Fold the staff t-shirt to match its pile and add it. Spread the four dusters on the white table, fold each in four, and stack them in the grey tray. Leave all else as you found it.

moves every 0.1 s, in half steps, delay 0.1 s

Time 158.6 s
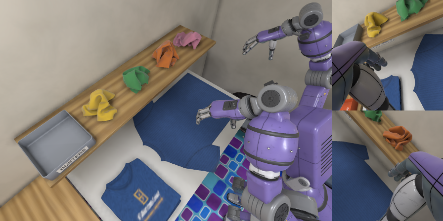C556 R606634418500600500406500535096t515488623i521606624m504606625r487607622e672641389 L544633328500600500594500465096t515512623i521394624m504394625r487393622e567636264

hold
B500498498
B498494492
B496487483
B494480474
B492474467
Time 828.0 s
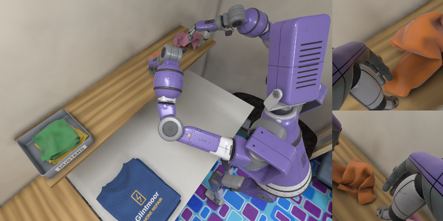C556 R537640451471595510410469530028t515525625i521568626m504569625r487569621e639635454 L491661415508600506572499430029t514475624i521431625m504431625r488431622e504649329

L494500497501538501500
L494500497501538501500
L496500498499538501500
L497500500499538501500
L499502499501538501500
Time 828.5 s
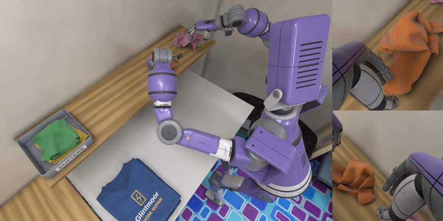C556 R537640451471595510410469530028t515525625i521568626m504569625r487569621e639635454 L490661415507600503545499411029t514475624i521431625m504431625r488431622e503650327

L497502497501536501500
L497502497500536500500
L499502499499538501500
L497504500500538503500
L497504500501532501500
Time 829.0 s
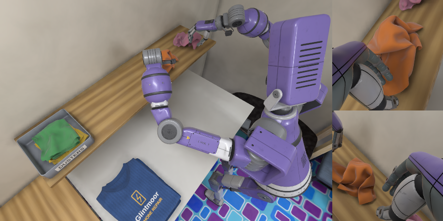C556 R537640451471595510410469530028t515525625i521568626m504569625r487569621e639635454 L489662414507600500512499401029t514475624i521431625m504431625r488431622e504651329

L499502499500522500500
hold
L500500500500504500500
hold
hold
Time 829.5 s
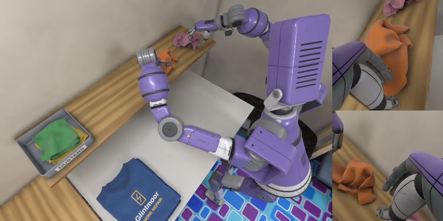C556 R537640451471595510410469530028t515525625i521568626m504569625r487569621e639635454 L489662414506600499495500400029t514475624i521431625m504431625r488431622e505650331

L496504507500506500500
L491508514501514501500
L487512521501522501500
L485516522503526500500
L490520518503522500500
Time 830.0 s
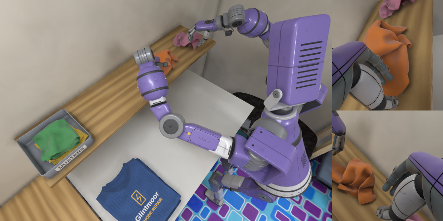C556 R537640451471595510410469530028t515525625i521568626m504569625r487569621e639635454 L487663416506600499486500401029t514475624i521431625m504431625r488431622e506650335

L494522511501512501500
L497518506
L500514503
L500508503500500500500
hold
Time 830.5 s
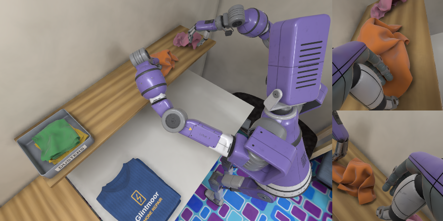C556 R537640451471595510410469530028t515525625i521568626m504569625r487569621e639635454 L486668419505600500475501403029t514475624i521431625m504431625r488431622e508650339

L500500500
hold
hold
hold
L500504500
L500506500
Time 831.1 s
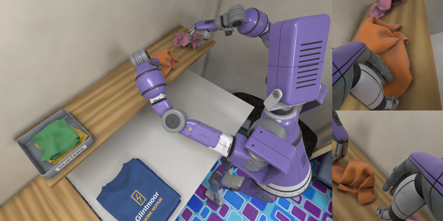C556 R537640451471595510410469530028t515525625i521568626m504569625r487569621e639635454 L486669419505600500475501403029t514475624i521431625m504431625r488431622e508650339

L500508500
L500508500
L500508500
L500508500
L500510500
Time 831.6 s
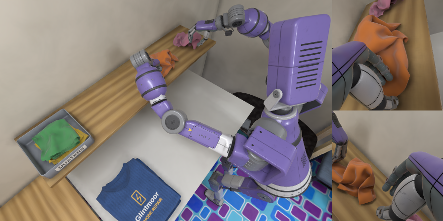C556 R537640451471595510410469530028t515525625i521568626m504569625r487569621e639635454 L486670419505600500475502403028t514475624i521432625m504432625r488431622e508651339

L500512500t501500500
Lm500499501
L499510499
hold
Li500499500m501499501
hold
L500510500
hold
Lt502500500
Lt501498500i500502500m500501501r500504500
Lt501496500i500504500m499504500r500506500
Lt500496500
Lt500496500i500504500m500504500r500506500
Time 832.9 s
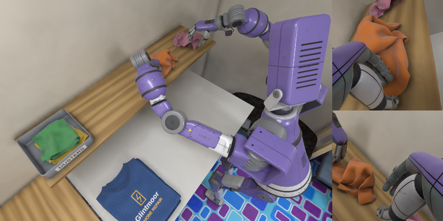C556 R537640451471595510410469530028t515525625i521568626m504569625r487569621e639635454 L486670420505600501475502403025t515474624i521434625m504434625r488435622e508651339

Lt500495500i500504500m500504500r500506500
Li500504500m500504501r500506500
Lt500495500i500505500m500504501r500506500
Lt500494499i500505500m500504500r500506500
Lt500494500i500505500m500505500r500506499
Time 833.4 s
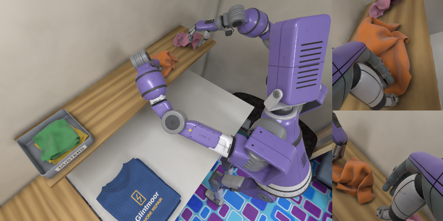C556 R537640451471595510410469530028t515525625i521568626m504569625r487569621e639635454 L486670419505600500475501403015t515471625i521439625m504440625r487444622e508651339

Lt500494500i500505500m500504500r500506499
L499508499t500495500i500505500m500504501r500506500
L499510499t500494500i500505500m500504501
Lt500493499i500506499m500505500
Lt500493499i500506499m500505500
